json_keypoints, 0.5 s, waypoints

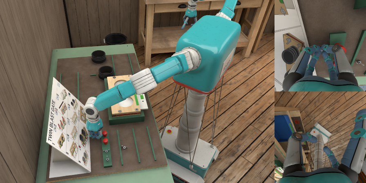R 288 -399 213, 0 0 -100, -99 11 0, 27, tips 0 -20 111, 96 0 108, 0 21 111, -95 0 110. L 286 701 46, 1 1 -100, -13 -99 -1, 6, tips 0 13 123, 7 0 123, 0 -6 123, -15 0 123. Base. Camera -357 1322 1135, 40 -63 -67, -84 -55 2
{"right": {"points": [288.2, -399.3, 333.5, 311.4, -401.6, 213.4, 264.6, -396.3, 213.5], "thumb": [0.0, -20.0, 111.3], "index": [95.8, 0.0, 108.4], "middle": [0.0, 20.5, 111.3], "ring": [-95.0, 0.0, 109.7]}, "left": {"points": [284.8, 700.0, 165.9, 283.9, 687.8, 45.8, 287.3, 713.9, 46.0], "thumb": [0.0, 13.5, 123.1], "index": [6.9, 0.0, 123.3], "middle": [0.0, -6.3, 123.3], "ring": [-14.6, 0.0, 123.5]}, "base": [0.0, 0.0, 0.000]}

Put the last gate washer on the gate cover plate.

{"right": {"points": [288.3, -399.3, 333.4, 311.6, -401.6, 213.4, 264.5, -396.3, 213.5], "thumb": [0.0, -20.7, 111.2], "index": [95.7, 0.0, 108.5], "middle": [0.0, 20.5, 111.1], "ring": [-96.7, 0.0, 108.0]}, "left": {"points": [285.6, 698.7, 184.3, 285.0, 689.6, 64.2, 287.7, 709.4, 64.4], "thumb": [0.0, 6.9, 119.9], "index": [-4.0, 0.0, 117.3], "middle": [0.0, 3.6, 117.5], "ring": [-4.1, 0.0, 118.3]}}
